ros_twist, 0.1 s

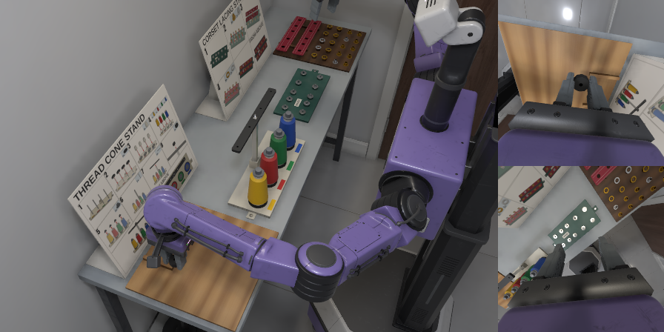R 445 -359 311, 15 -9 -99, -49 -87 0, 64. L 529 490 102, 1 1 -100, 100 -3 1, 27. Base. Camera 123 988 1131, 26 -61 -75, -92 -39 0

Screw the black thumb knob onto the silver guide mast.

right_twist: {linear: {x: 0.000, y: 0.000, z: 0.000}, angular: {x: 0.00, y: 0.00, z: 0.00}}
right_gripper: {position: 0.064}
left_twist: {linear: {x: -0.020, y: -0.214, z: 0.110}, angular: {x: 0.01, y: -0.01, z: 0.25}}
left_gripper: {position: 0.021}
cmd_vel: {linear: {x: 0.000, y: 0.000}, angular: {z: 0.00}}
